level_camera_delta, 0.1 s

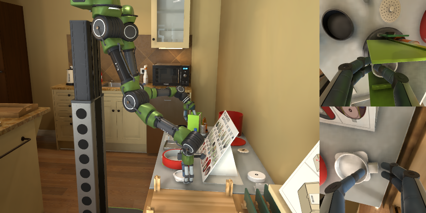R 129 623 1169, -2 99 10, 17 11 -98, 35, tips 0 -26 144, 12 26 146, -12 26 146. L 233 558 1909, 12 99 -8, 89 -14 -43, 0, tips 0 7 145, 12 -7 146, -12 -7 146. Base. Camera 656, 0 23 97, 100 -1 0

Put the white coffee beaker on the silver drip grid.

R500507500500500500506t500496502i500502501m500502501 L500500500t500485493i500511495m500511495 B500500500
